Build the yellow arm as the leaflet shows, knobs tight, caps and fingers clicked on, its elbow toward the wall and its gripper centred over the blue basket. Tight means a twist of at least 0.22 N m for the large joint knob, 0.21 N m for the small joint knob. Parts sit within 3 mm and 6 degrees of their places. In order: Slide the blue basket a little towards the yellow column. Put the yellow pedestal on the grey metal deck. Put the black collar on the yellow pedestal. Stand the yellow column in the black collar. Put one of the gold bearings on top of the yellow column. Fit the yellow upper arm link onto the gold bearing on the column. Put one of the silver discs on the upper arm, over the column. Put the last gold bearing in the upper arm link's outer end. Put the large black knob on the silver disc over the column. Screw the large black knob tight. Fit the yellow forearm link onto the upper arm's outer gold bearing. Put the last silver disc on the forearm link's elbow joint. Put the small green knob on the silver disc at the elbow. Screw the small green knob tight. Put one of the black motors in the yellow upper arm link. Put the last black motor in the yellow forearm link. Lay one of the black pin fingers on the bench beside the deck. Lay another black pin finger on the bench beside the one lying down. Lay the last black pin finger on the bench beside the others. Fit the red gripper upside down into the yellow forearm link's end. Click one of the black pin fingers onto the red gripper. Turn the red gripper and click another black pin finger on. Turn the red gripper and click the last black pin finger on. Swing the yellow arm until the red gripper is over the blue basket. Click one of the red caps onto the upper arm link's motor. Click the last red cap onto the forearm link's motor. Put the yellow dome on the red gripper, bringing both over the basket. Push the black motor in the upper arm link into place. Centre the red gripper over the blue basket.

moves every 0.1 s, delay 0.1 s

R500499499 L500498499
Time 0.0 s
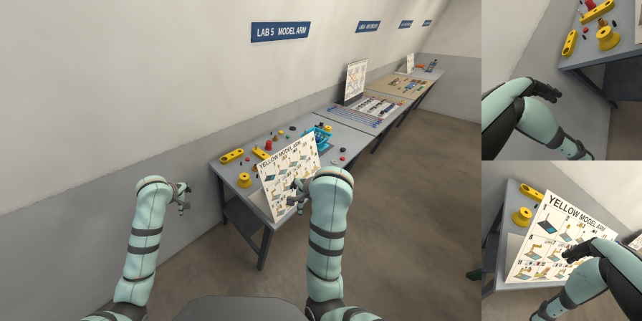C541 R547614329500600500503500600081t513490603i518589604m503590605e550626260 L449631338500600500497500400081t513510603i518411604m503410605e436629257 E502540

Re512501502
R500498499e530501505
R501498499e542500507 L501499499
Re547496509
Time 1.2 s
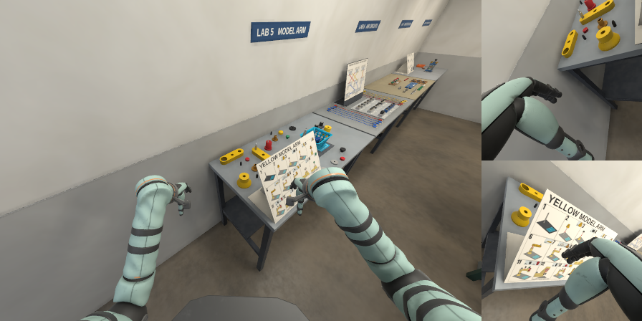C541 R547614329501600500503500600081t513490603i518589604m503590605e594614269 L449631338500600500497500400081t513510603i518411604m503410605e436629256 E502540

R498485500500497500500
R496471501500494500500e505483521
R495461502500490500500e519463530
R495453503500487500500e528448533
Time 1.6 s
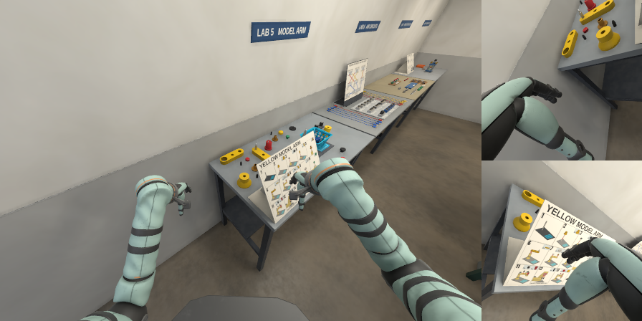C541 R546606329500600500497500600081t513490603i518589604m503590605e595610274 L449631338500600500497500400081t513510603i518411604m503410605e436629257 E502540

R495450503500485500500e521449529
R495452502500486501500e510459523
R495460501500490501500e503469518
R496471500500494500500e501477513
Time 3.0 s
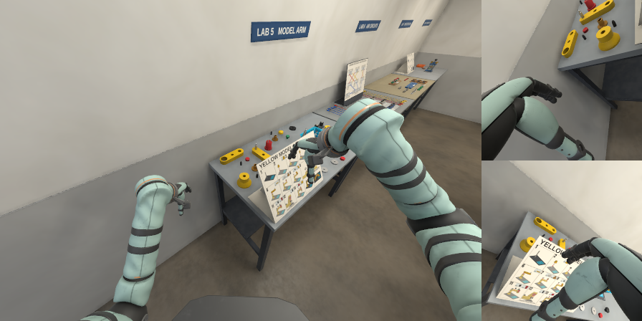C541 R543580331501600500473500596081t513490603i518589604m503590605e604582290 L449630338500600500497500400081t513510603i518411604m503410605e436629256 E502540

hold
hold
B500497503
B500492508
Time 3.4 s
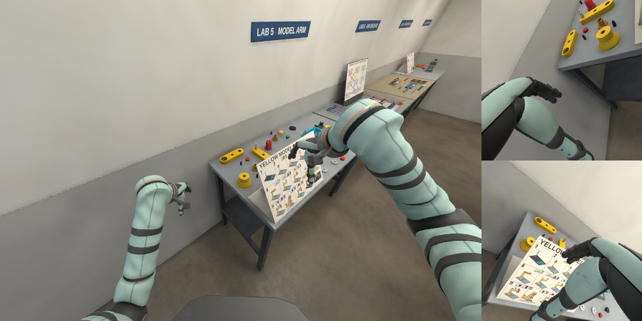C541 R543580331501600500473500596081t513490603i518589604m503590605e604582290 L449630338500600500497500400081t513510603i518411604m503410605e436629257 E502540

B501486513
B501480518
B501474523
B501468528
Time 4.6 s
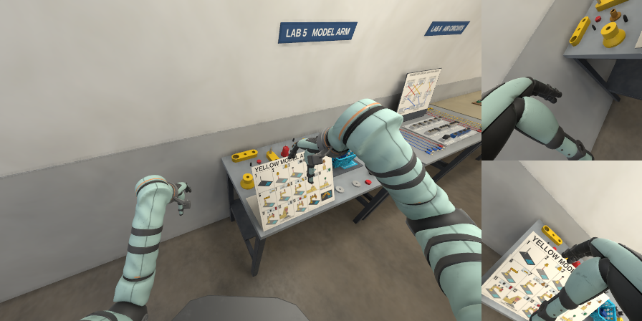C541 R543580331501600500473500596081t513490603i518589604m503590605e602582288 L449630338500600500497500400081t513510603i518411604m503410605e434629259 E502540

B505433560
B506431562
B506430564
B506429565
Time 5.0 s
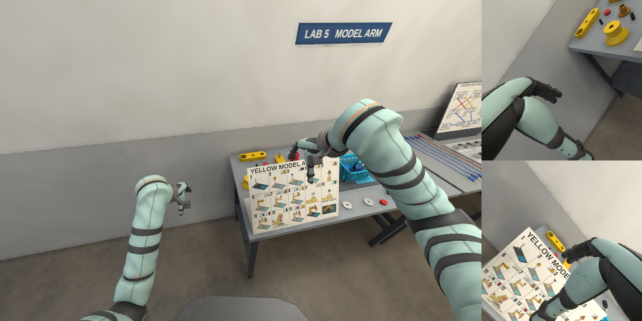C541 R543580331501600500473500596081t513490603i518589604m503590605e602582288 L449630338500600500497500400081t513510603i518411604m503410605e433629259 E502540

B506428565
B506428565
B506429564
B506430563
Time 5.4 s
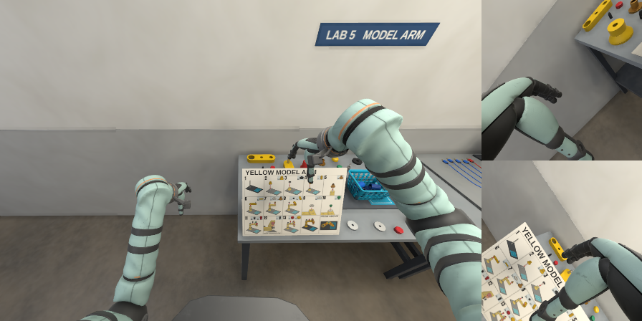C541 R543580331501600500473500596081t513490603i518589604m503590605e601582288 L449630338500600500497500400081t513510603i518411604m503410605e433629259 E502540

B505431562
B505433560
B505436558
B505439556
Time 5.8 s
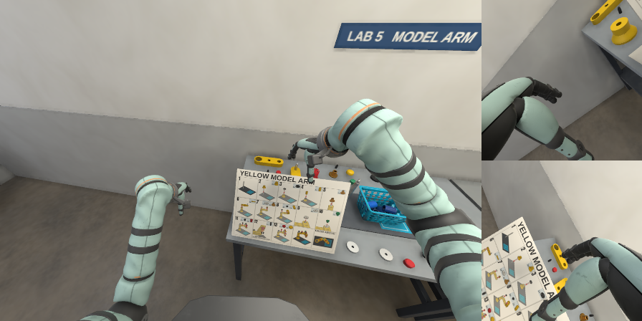C541 R543580331500600500473500596081t513490603i518589604m503590605e604582290 L449630338500600500497500400081t513510603i518411604m503410605e436629257 E502540

B504442552
B504445549
B504450545
B503454542
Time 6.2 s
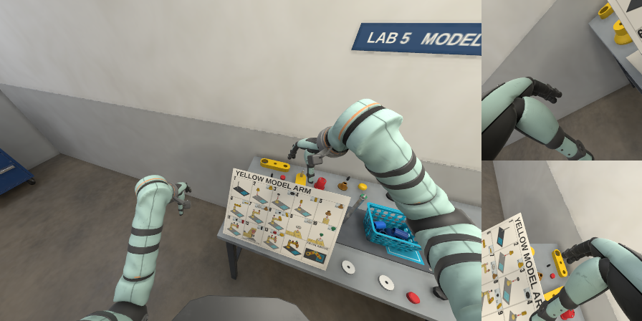C541 R543580331500600500473500596081t513490603i518589604m503590605e602582288 L449630338500600500497500400081t513510603i518411604m503410605e433629258 E502540

B502459537
B502465532
R497498498500500500500 B502470528
B501475523
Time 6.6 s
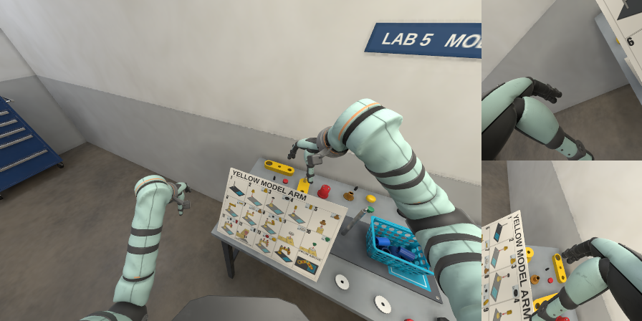C541 R543580331500600500473500596081t513490603i518589604m503590605e602582289 L449630338500600500497500400081t513510603i518411604m503410605e434629257 E502540

B501480517
B501486512
B500493507
hold
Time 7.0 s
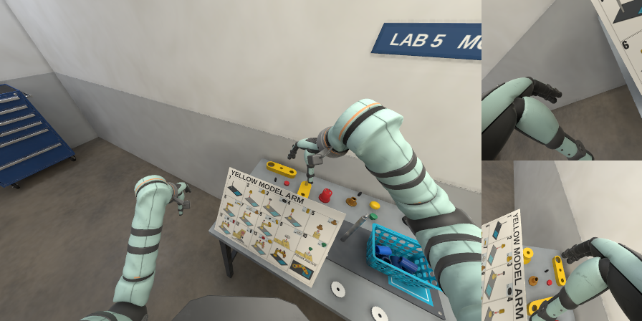C541 R543580331500600500473500596081t513490603i518589604m503590605e603582290 L449630338500600500497500400081t513510603i518411604m503410605e435629256 E502540

B500499501
B500498501
B500498502
B500497503
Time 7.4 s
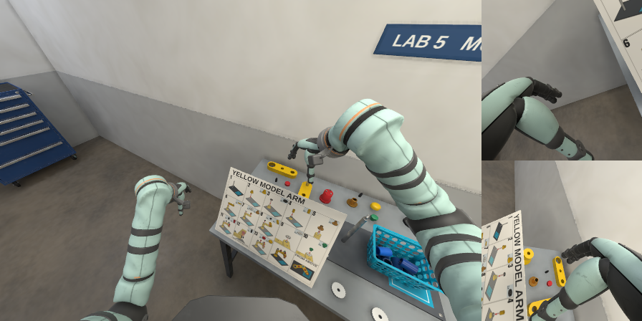C541 R544580331501600500473500596081t513490603i518589604m503590605e605582290 L449631338500600500497500400081t513510603i518411604m503410605e437629257 E502540

B500496504
B500495504
B500494505
B500493506
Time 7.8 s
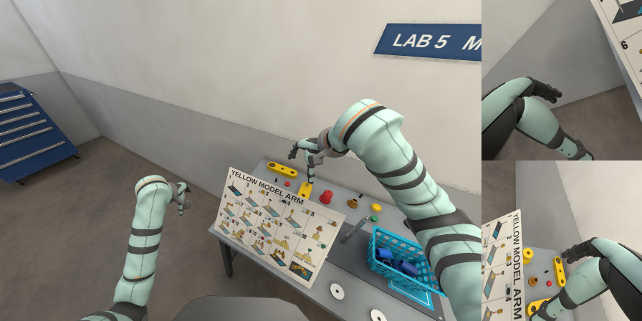C541 R543580331500600500473500596081t513490603i518589604m503590605e604582290 L449630338500600500497500400081t513510603i518411604m503410605e436629257 E502540

B500493507
B501492507
R500498499 B501491508
B500491508
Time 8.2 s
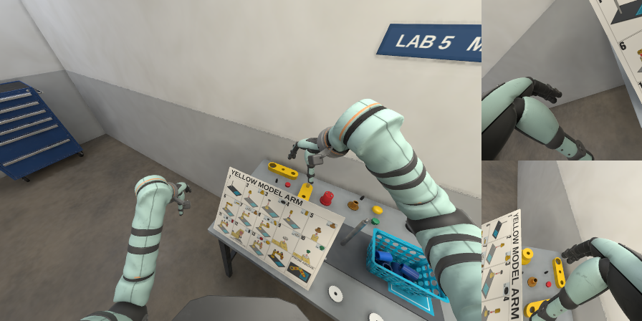C541 R543580331500600500473500596081t513490603i518589604m503590605e604582290 L449630338500600500497500400081t513510603i518411604m503410605e436629257 E502540

B500491508
B500490509
B500490509
B500490509
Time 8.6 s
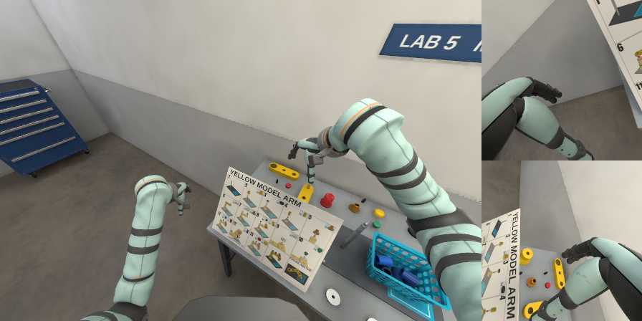C541 R543580331500600500473500596081t513490603i518589604m503590605e604582290 L449630338500600500497500400081t513510603i518411604m503410605e436629256 E502540

B501489510
B501489510
B500490509
B500490509
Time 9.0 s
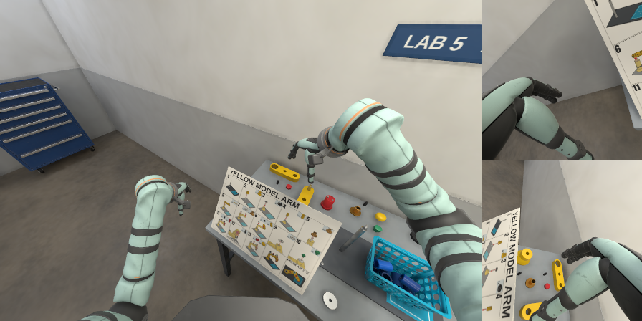C541 R543580331500600500473500596081t513490603i518589604m503590605e604582289 L449630338500600500497500400081t513510603i518411604m503410605e436629257 E502540

B500489510
B500490509
B501491508
B501491508
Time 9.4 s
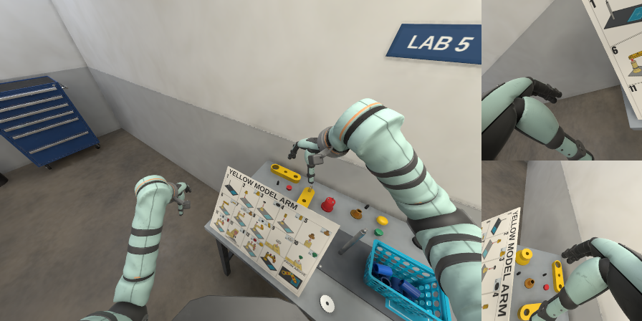C541 R543580331500600500473500596081t513490603i518589604m503590605e604582290 L449630338500600500497500400081t513510603i518411604m503410605e436629257 E502540

B500491508
B500492508
B500493507
B500493506
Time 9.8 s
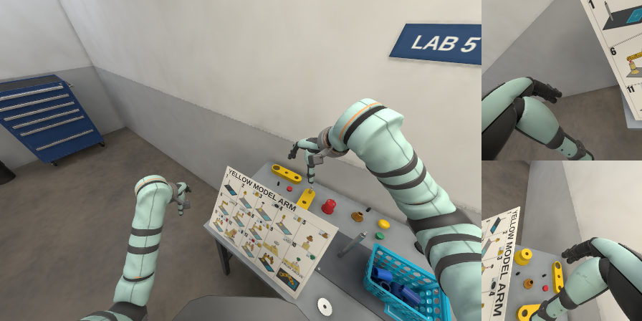C541 R543580331500600500473500596081t513490603i518589604m503590605e604582289 L449630338500600500497500400081t513510603i518411604m503410605e436629257 E502540

B500494505
B500495505
B500495504
B500496503
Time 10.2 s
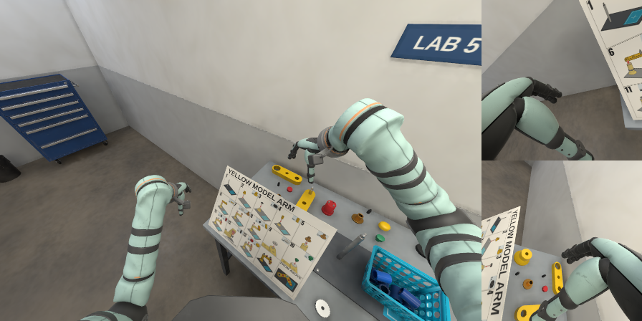C541 R543580331500600500473500596081t513490603i518589604m503590605e604582290 L449630338500600500497500400081t513510603i518411604m503410605e436629257 E502540

B501497502
B501498502
hold
hold
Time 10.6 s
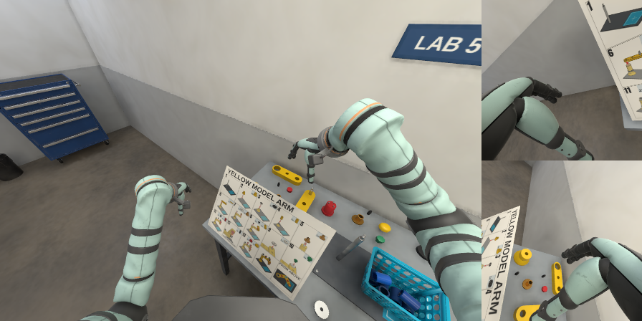C541 R543580331500600500473500596081t513490603i518589604m503590605e604582290 L449630338500600500497500400081t513510603i518411604m503410605e436629256 E502540

hold
hold
hold
hold
hold
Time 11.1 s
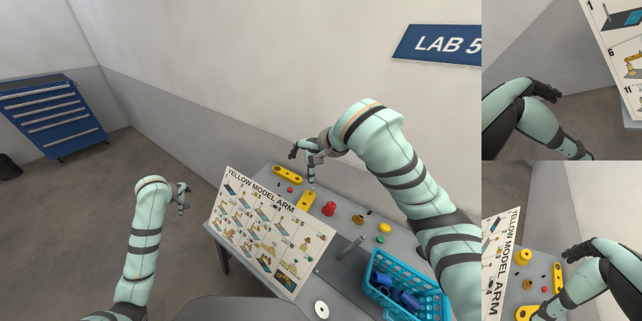C541 R543580331500600500473500596081t513490603i518589604m503590605e604582290 L449630338500600500497500400081t513510603i518411604m503410605e436629257 E502540

hold
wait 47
E503501
E518505
E544512
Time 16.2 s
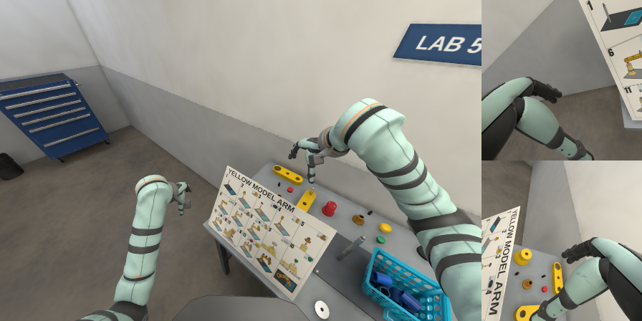C541 R544580331500600500474500597081t513490603i518589604m503590605e605582289 L450630338500600500496500400081t513510603i518411604m503410605e436629257 E502540

E575520
E605529
E630535
E647540
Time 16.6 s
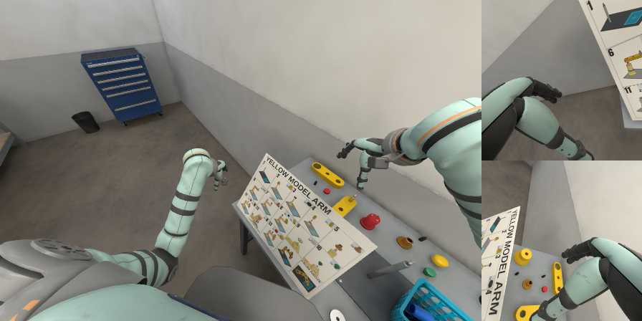C547 R576578311500600500508500600081t513490603i518589604m503590605e619580252 L490629350500600500463500407081t513510603i518411604m503410605e450627278 E522546

E655542
E654542
E644539
E625534
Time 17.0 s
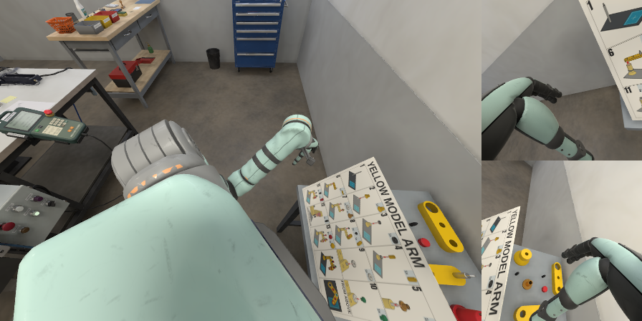C556 R611575249500600500568500573081t513490603i518589604m503590605e607577176 L568625333500600500413500450081t513510603i518411604m503410605e491624302 E560556

E599527
E567518
hold
hold
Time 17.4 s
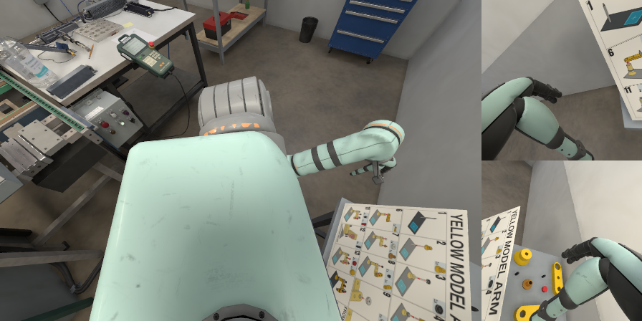C562 R608573205500600500592500539081t513490603i518589604m503590605e575575139 L603623299500600500400500490081t513510603i518411604m503410605e521622301 E584562

hold
hold
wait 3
E495499
E477494
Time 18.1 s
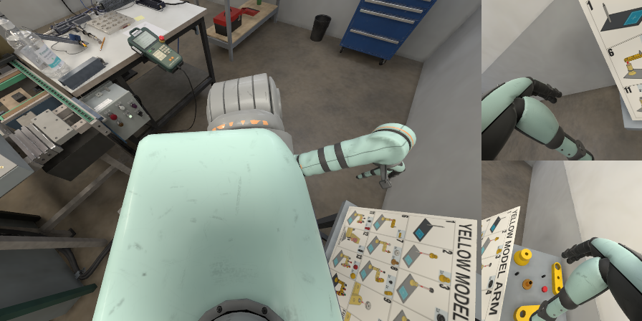C563 R607573201500600500593500536081t513490603i518589604m503590605e572575137 L605623296500600500400500493081t513510603i518411604m503410605e523622301 E586563

E450487
E418478
E389470
E366464
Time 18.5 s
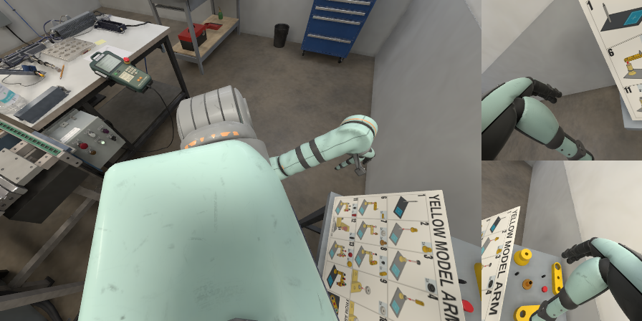C559 R612574227500600500582500557081t513490603i518589604m503590605e593576156 L587624318500600500405500470081t513510603i518411604m503410605e506623303 E572559

E351459
E345457
E348458
E359462
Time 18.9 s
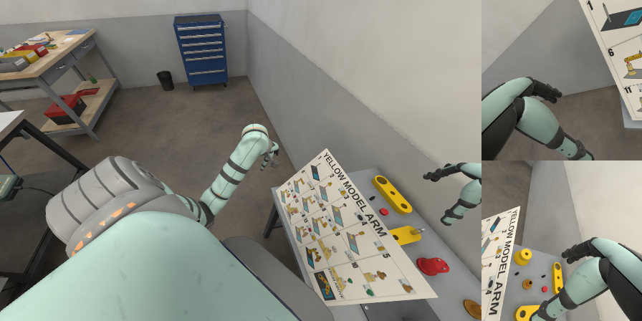C550 R593577292500600500531500595081t513490603i518589604m503590605e621579224 L518627350500600500442500418081t513510603i518411604m503410605e462626289 E535549

E379467
E407475
E440484
hold
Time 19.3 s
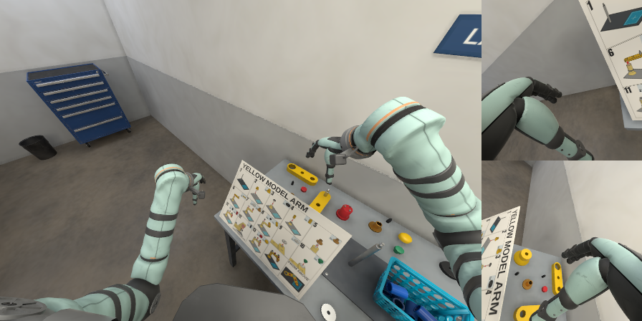C542 R550579328500600500480500598081t513490603i518589604m503590605e608582283 L457630342500600500490500400081t513510603i518411604m503410605e438628261 E506541

hold
hold
hold
hold
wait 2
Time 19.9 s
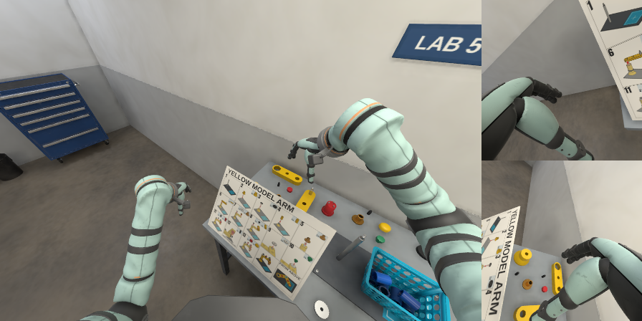C541 R543580331500600500473500596081t513490603i518589604m503590605e604582290 L449630338500600500497500400081t513510603i518411604m503410605e436629256 E502540

R499501499e512488498 L500502499e504503500
R499509499e528469494 L500509499e511511500
R500517499e531466492 L500517499e516519500
R501522499e524474492 L500522499e517523500
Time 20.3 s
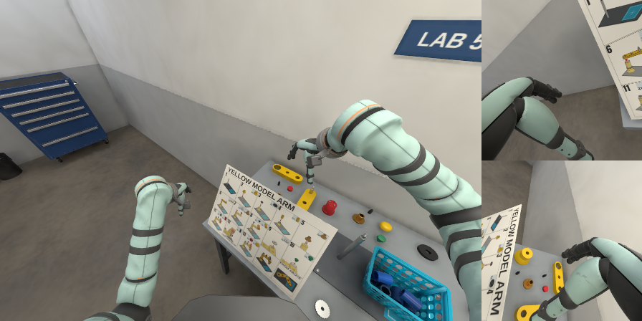C542 R543581330501600500473500596081t513490603i518589604m503590605e610573288 L449631337500600500497500400081t513510603i518411604m503410605e438628255 E502540

R501524500e517483493 L500525499e516524499
R500522499e511491495 L499523499e515523500
R499518499e507495497 L499519499e517521503
R499514498e505496498 L499514499e520520505
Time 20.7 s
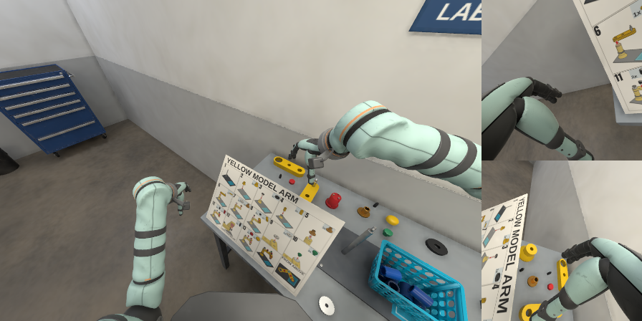C543 R543581328501600500473500596081t513490603i518589604m503590605e618556283 L449632334500600500497500400081t513510603i518411604m503410605e445629252 E502540

R500508498e504494498 L500508499e523516508
R500501498e502491498 L500501499e519506506
hold
R499497498
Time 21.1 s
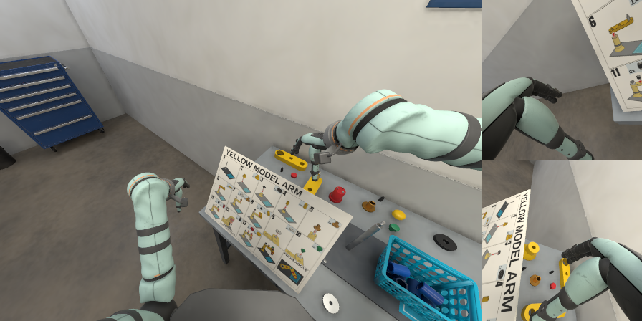C544 R543578324500600500473500596081t513490603i518589604m503590605e619545278 L449628331500600500497500400081t513510603i518411604m503410605e454628251 E502540

hold
hold
R513497493500499500500t500504501i500496501m500496500
R528495486500498500500t500510501i500490501m500490500
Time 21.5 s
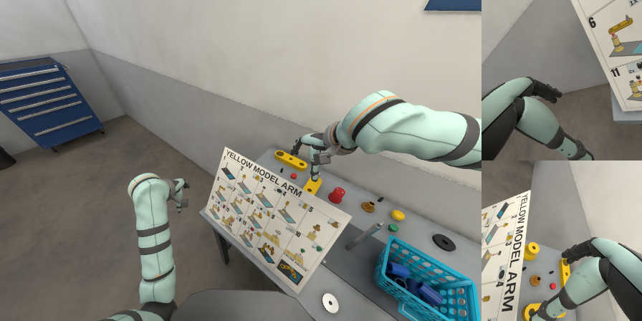C544 R544578324500600500473500596081t513490603i518589604m503590605e620544279 L449629332500600500497500400081t513510603i518411604m503410605e454628251 E502540

R539495480500496500500t500511501i500487501m500488500
R546495476499494500500t500512500i500488500m500488500
R549495474499492500500t500511500i500489500m500488500
R548496474499491500500t500511500i500489500m500488500
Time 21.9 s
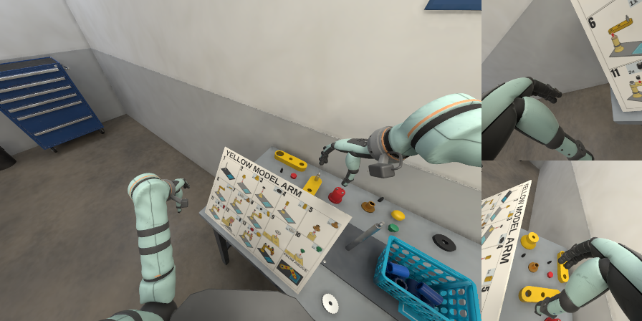C544 R562576315500600500466500594058t513503605i518574606m503575605e630539257 L449629332500600500497500400081t513510603i518411604m503410605e454628251 E502540

R546496473499490499500t500502500i500497500m500495500
R544495472500490499500t500510499i500495499m500498499e478454430
R543496469500490500500t500501500i500497500m500498500e477471440
R543499467500490500500t500504500i500496500m500495500e481489449
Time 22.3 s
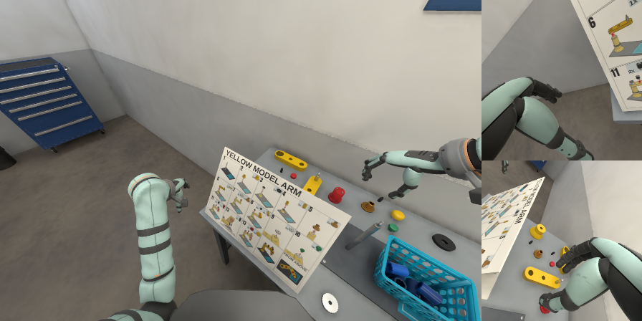C544 R583575303501600500452500588041t513513604i518565605m503567605e627519223 L449629332500600500497500400081t513510603i518411604m503410605e454628251 E502540

R541508467500490500500i500499500m500499500
R537519468499489501500t501516497i500490498m500496499
R530531473499489500500t500501500i500499500m500498500
R522541480499489499500t500505499i500496500m500497500
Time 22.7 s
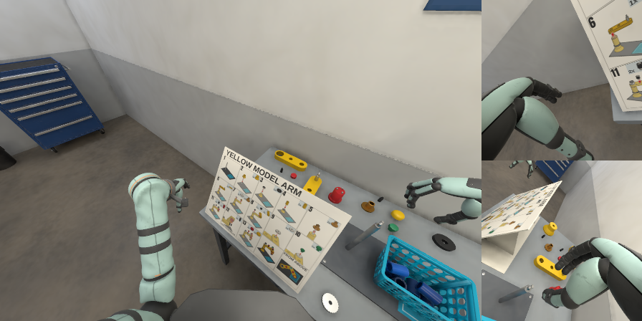C544 R600581290500600501439499579028t513521604i518559604m503563605e621518204 L449629332500600500497500400081t513510603i518411604m503410605e454628252 E502540

R513548487498490499500t499495501i500504501m500500501
R506551493499491499500
R502552497499492499500
R500550499499494500500
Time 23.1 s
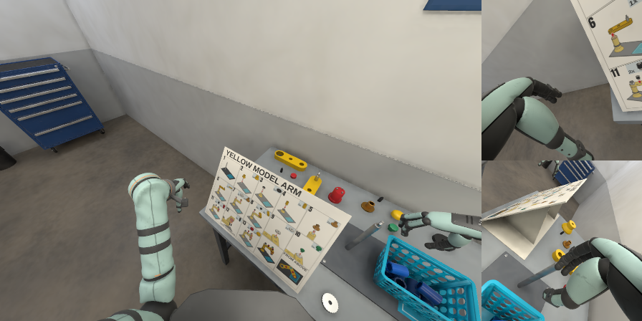C544 R605603285500600500428500569032t513517604i518562605m503563605e624523206 L449629332500600500497500400081t513510603i518411604m503410605e454628251 E502540

R499540499500496499500t500499500
R499528498
R499513498
hold
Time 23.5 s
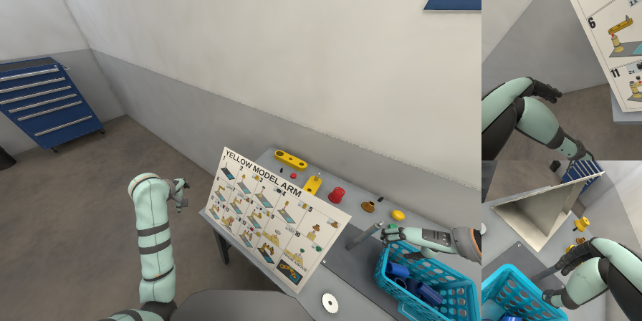C544 R605620285500600500424500565033t512516604i518562605m503563606e630528217 L449629332500600500497500400081t513510603i518411604m503410605e454628251 E502540

R499499499
R499499499
R499500499
R502507501
